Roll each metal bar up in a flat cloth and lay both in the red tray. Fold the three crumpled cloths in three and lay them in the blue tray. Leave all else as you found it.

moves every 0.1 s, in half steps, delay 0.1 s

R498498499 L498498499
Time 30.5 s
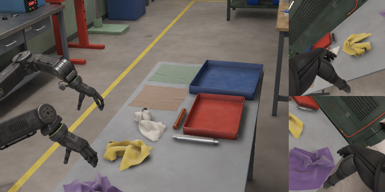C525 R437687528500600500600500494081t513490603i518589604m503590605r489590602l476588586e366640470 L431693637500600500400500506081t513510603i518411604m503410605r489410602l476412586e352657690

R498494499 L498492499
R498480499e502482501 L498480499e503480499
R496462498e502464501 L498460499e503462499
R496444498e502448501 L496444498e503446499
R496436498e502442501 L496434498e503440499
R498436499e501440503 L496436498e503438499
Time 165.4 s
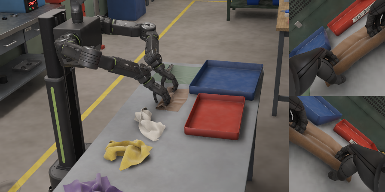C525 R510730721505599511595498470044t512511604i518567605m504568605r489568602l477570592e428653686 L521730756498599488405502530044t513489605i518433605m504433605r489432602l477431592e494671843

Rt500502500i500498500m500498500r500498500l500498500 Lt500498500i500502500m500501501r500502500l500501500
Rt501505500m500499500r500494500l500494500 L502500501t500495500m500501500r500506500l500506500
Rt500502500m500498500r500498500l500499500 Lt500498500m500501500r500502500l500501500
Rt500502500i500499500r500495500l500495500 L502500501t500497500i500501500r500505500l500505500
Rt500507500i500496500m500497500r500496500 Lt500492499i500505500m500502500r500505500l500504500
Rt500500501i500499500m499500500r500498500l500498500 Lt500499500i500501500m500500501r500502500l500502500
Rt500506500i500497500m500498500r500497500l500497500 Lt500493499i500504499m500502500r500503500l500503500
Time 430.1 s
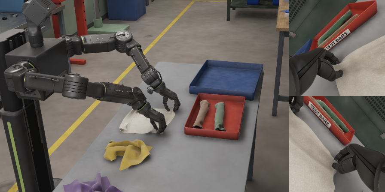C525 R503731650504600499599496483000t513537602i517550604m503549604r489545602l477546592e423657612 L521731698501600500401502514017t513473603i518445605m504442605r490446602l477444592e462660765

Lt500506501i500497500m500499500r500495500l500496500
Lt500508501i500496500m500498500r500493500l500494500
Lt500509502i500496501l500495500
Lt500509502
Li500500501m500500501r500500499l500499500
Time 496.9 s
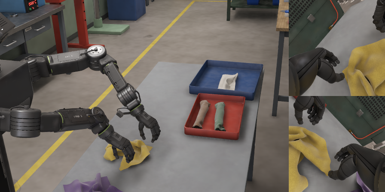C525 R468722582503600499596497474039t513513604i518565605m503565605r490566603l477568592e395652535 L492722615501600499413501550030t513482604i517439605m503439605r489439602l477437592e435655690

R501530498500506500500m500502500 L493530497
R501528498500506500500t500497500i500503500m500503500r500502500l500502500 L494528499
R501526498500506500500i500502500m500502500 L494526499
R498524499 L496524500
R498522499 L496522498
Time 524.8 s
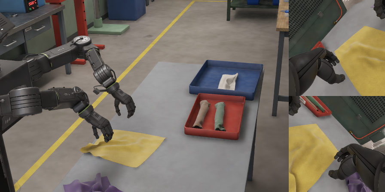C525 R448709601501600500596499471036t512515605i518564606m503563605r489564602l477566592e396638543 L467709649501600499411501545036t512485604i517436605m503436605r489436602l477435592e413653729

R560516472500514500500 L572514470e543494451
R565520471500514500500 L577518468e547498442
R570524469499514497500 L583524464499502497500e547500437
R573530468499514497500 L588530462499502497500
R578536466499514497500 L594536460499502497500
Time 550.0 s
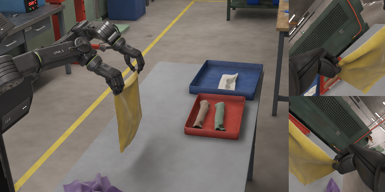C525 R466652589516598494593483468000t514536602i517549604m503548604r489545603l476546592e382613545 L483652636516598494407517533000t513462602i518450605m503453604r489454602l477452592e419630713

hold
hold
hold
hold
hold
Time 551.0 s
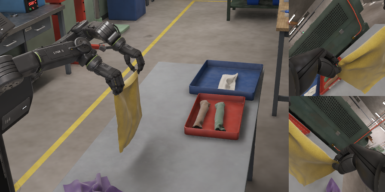C525 R466652589516598494593483468000t514536602i517549604m503548604r489545603l476546592e382613545 L483652636516598494407517533000t513462602i518450605m503453604r489454602l477452592e419630713

hold
hold
hold
hold
hold
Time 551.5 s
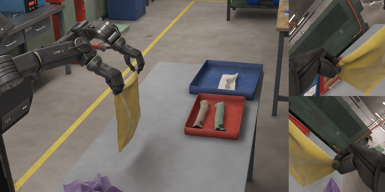C525 R466652589516598494593483468000t514536602i517549604m503548604r489545603l476546592e382613545 L483652636516598494407517533000t513462602i518450605m503453604r489454602l477452592e419630713

hold
hold
hold
hold
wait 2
B500502500
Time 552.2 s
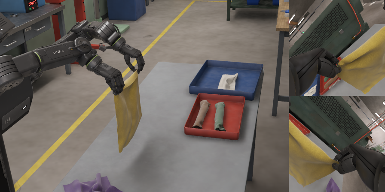C525 R466652589516598494593483468000t514536602i517549604m503548604r489545603l476546592e382613545 L483652636516598494407517533000t513462602i518450605m503453604r489454602l477452592e419630713

B501507500
B503512500
B504518500
B505523500
B506528500
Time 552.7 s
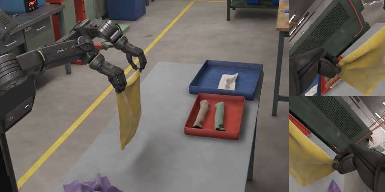C525 R469652593516598494593483468000t514536602i517549604m503548604r489545603l476546592e385613549 L486652641516598494407517533000t513462602i518450605m503453604r489454602l477452592e422630717

B507532500
B508537500
B509542500
B510546500
B511550500
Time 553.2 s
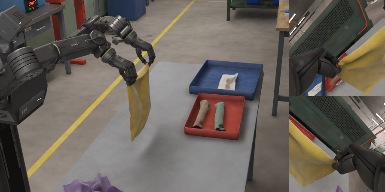C525 R479652611516598494593483468000t514536602i517549604m503548604r489545603l476546592e394613565 L495652658516598494407517533000t513462602i518450605m503453604r489454602l477452592e431630733

B511553500
B512556500
B513559501
B513562501
B514564500
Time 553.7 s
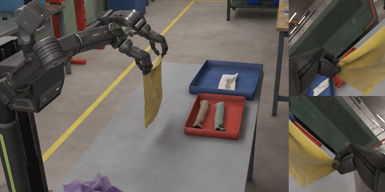C525 R494652637516598494593483468000t514536602i517549604m503548604r489545603l476546592e409613590 L511652685516598494407517533000t513462602i518450605m503453604r489454602l477452592e446630758

B514566500
B515568500
B515569500
B515569500
B514570500
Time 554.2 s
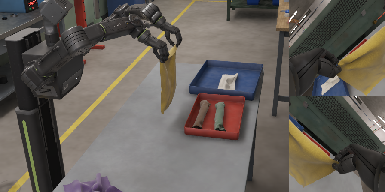C525 R513652669516598494593483468000t514536602i517549604m503548604r489545603l476546592e427613622 L530652717516598494407517533000t513462602i518450605m503453604r489454602l477452592e464630790

B515570500
B515569500
B515568501
B514566501
B514565500
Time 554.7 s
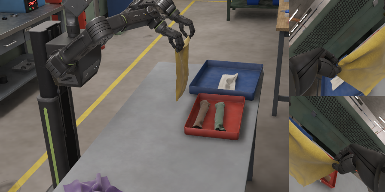C525 R532652702516598494593483469000t514536602i517549604m503548604r489545603l476546592e446613654 L549652750516598494407517533000t513462602i518450605m503453604r489454602l477452592e483630823

B513563500
B513560500
B512557500
B512555500
B511551500
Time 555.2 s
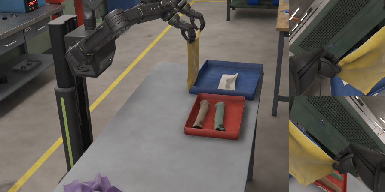C525 R548652731516598494593483469000t514536602i517549604m503548604r489545603l476546592e463613683 L565652778516598494407517533000t513462602i518450605m503453604r489454602l477452592e500630852

B510547500
B509543500
B508539500
B507534501
B507529500
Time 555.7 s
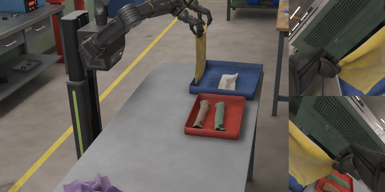C525 R560652752516598494593483469000t514536602i517549604m503548604r489545603l476546592e475613705 L577652799516598494407517533000t513462602i518450605m503453604r489454602l477452592e512630874

B506525500
B504520500
B503514500
B502509500
hold
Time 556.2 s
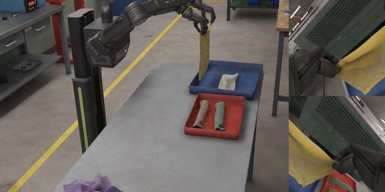C525 R566652761516598494593483469000t514536602i517549604m503548604r489545603l476546592e482613716 L583652809516598494407517533000t513462602i518450605m503453604r489454602l477452592e519630884

hold
hold
hold
hold
hold
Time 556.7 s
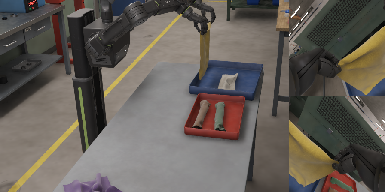C525 R566652761516598494593483469000t514536602i517549604m503548604r489545603l476546592e483613717 L583652809516598494407517533000t513462602i518450605m503453604r489454602l477452592e519630885

hold
hold
hold
hold
hold
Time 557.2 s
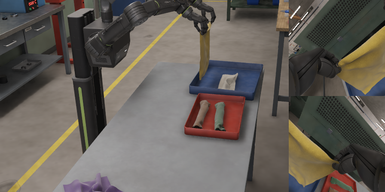C525 R566652761516598494593483469000t514536602i517549604m503548604r489545603l476546592e483613717 L583652809516598494407517533000t513462602i518450605m503453604r489454602l477452592e519630885

hold
R488506497 L490506498
R480516496501500503500e493494497 L483514495501500503500
R476522494e489490495 L479522493
R477526492503502503500e490490498 L479524493503500503500
R481526494503502503500e493496495 L481526494503500503500
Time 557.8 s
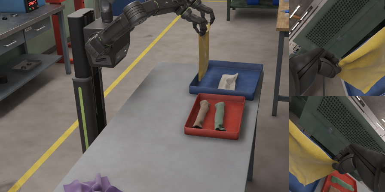C525 R564654761515599494593484469000t514536602i517549604m503548604r489545603l476546592e481612716 L581654809515599494407516533000t513462602i518450605m503453604r489454602l477452592e519630886

R483526493502502505500 L483526493
R485526494 L485526494500500504500
R487528494500502504500 L490526493500500504500
R489528495 L492526494502500505500
R491528496503502503500 L493528495
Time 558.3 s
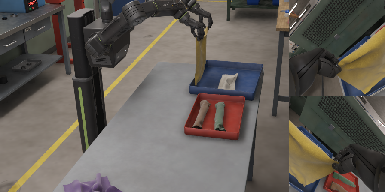C525 R561660760513599495594486467000t514536602i517549604m503548604r489545603l476546592e480611715 L578660808513599495407514533000t513462602i518450605m503453604r489454602l477452592e520632886

R495526496503500503500 L493528497503500503500
R495528496503500503500 L494528498
R499528497 L499528497501500503500
R502528496501500503500 L502528496500500504500
R506528496501500503500 L506528496
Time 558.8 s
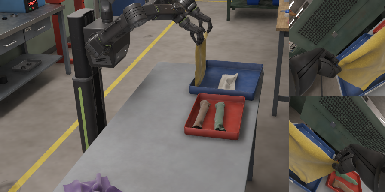C525 R561666760510599497594489467000t514536602i517549604m503548604r489545603l476546592e482614714 L578666807511599497406511533000t513462602i518450605m503453604r489454602l477452592e521634886

R509528495501500503500 L509528495501500503500
R511530494501500503500e515514506 L511528494
R511530494501500503500 L511528494502500501500
R514530493 L514528493
R517530492 L517530492e511504485
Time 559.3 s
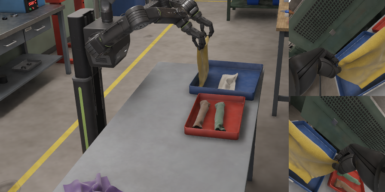C525 R563672759508600497594491467000t514536602i517549604m503548604r489545603l476546592e484616714 L580672806508600497406509533000t513462602i518450605m503453604r489454602l477452592e522636885

R519530491e522530499 L519530491499500502500
R522530490502500501500 L522530490
R524530489 L524530491501500503500
R526530490501500503500 L526530490
R529530489 L529530489
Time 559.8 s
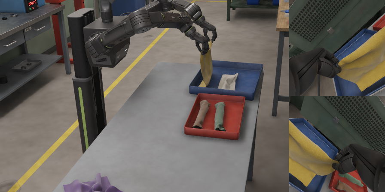C525 R567679757507600498594493467000t514536602i517549604m503548604r489545603l476546592e488622714 L584679805507600497406507533000t513462602i518450605m503453604r489454602l477452592e525637882

R531530489 L531530489
R533530488 L533530488500500500500
R534530486500500500500 L534530486
R538530484 L537530485
R537530485502500501500 L537528485500500500500
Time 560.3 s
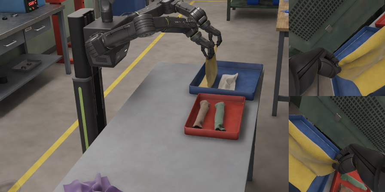C525 R574685755506600498594494467000t514536602i517549604m503548604r489545603l476546592e492627716 L591685803506600498406506534000t513462602i518450605m503453604r489454602l477452592e528640877

R526522490 L526520490
L514510493
R502502496 L503502497500500500500
hold
hold
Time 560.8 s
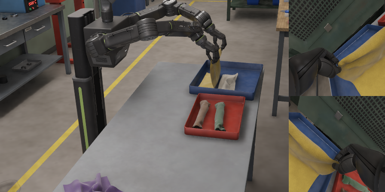C525 R580690754505600499594495467000t514536602i517549604m503548604r489545602l476546592e495632717 L597689801505600498406506534000t513462602i518450605m503453604r489454602l477452592e530642873

hold
hold
hold
R500498500 L497498501
hold
hold
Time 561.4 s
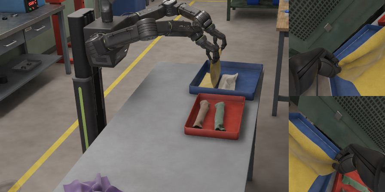C525 R580689753505600499594495466000t514536602i517549604m503548604r489545602l476546592e495632717 L597689801505600498406505534000t513462602i518450605m503453604r489454602l477452592e530642873

hold
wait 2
R488496503500502500500 L490498502500502500500
R478496506500504500500 L485500504500504500500
R473496508 L481502505
R470498509e494486499 L478504506
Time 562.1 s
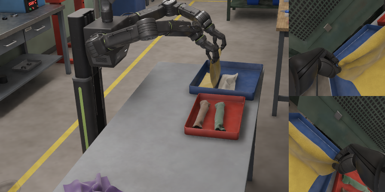C525 R579689754505600499594495466000t514536602i517549604m503548604r489545603l476546592e494631717 L596690801505600498406505534000t513462602i518450605m503453604r489454602l477452592e530642874

R471502507 L476506505
R471504507 L476508505
R471508507 L476512505502500501500
R473512508 L476514505e498500506
R473516506 L476518505e496502509
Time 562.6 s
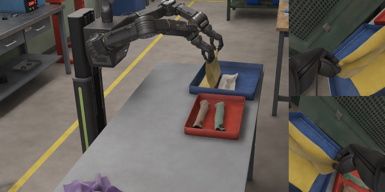C525 R574690756505600498593494465000t514536602i517549604m503548604r489545603l476546592e493629716 L592691803505600498407505535000t513462602i518450605m503453604r489454602l477452592e529643877

R473518506499500502500 L475520507e496502509
R473522506 L475522507499500502500
R473524508501500503500 L475524507
R473528506 L473528506
R473530506e504520491 L473530506
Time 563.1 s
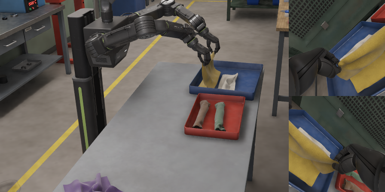C525 R569694757505600498593495465000t514536602i517549604m503548604r489545603l476546592e492629715 L588696804504600498407505535000t513462602i518450605m503453604r489454602l477452592e528644880

R473534506e506530485 L473534508
R475538507e507532488 L473536508502500501500
R475542507 L473540508
R476546505 L471542507
R476548505 L471544507
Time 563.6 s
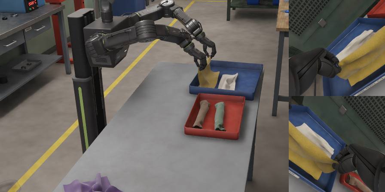C525 R564701759504600499593496465000t514536602i517549604m503548604r489545603l476546592e493633713 L583703806504600499407504535000t513462602i518450605m503453604r489454602l477452592e527647883

R478550506 L471542507
R483536504 L479530504
hold
hold
L496500500
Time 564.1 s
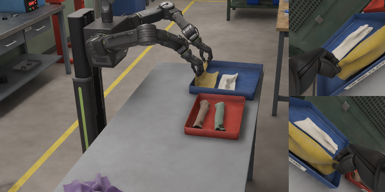C525 R561710760504600499593496465000t514536602i517549604m503548604r489545602l476546592e494637712 L578711807504600499407504535000t513462602i518450605m503453604r489454602l477452592e526650885

hold
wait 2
R518478493 L519478491
R539456486 L542460483e513476471
R554440480 L557446479e517474461
R555440478 L560444478e518478458
